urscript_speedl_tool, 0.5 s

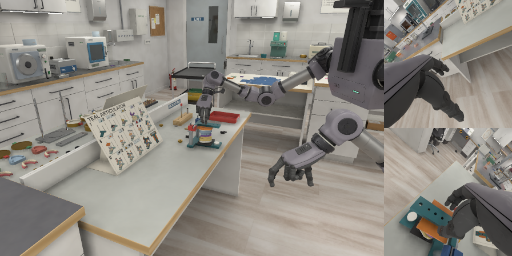R 81 491 1360, 0 100 2, -34 2 -94, 50, tips 15 15 124, 24 81 126, 5 79 126, -11 40 66, -27 37 59. L 298 436 658, 0 100 0, 100 0 -7, 96, tips 15 10 124, 26 -103 125, 5 -104 125, -11 -40 66, -27 -37 59. Base. Camera 650, 0 37 93, 100 0 0

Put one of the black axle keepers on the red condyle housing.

speedl(in_tool([0.000, 0.000, -0.009, 0.00, 0.00, 0.00]), a=5) # right
rq_move(117) # right
set_thumb([0.000, -0.014, 0.002]) # right
set_index([0.000, 0.013, 0.002]) # right
set_middle([0.000, -0.025, -0.015]) # right
set_ring([0.000, 0.000, 0.000]) # right
set_little([0.000, 0.000, 0.000]) # right
speedl(in_tool([0.000, 0.000, 0.000, 0.00, 0.00, 0.00]), a=5) # left
rq_move(0) # left
set_thumb([0.000, 0.000, 0.000]) # left
set_index([0.000, 0.000, 0.000]) # left
set_middle([0.000, 0.000, 0.000]) # left
set_ring([0.000, 0.000, 0.000]) # left
set_little([0.000, 0.000, 0.000]) # left
set_base([0.000, 0.000, 0.000])
